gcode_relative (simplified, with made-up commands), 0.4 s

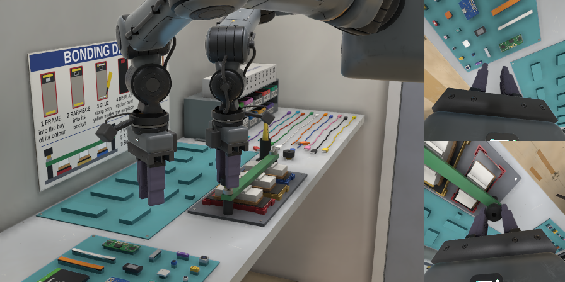R 305 158 80, 0 0 -100, -77 64 0, 32. L 361 380 113, 0 0 -100, 82 -57 0, 30. Base. Camera -133 1186 476, 40 -87 -27, -91 -42 0

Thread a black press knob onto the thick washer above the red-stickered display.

T1 G91 G1 X-0.8 Y0.3 Z-0.1 A0.0 B0.0 C-4.7 S47.3
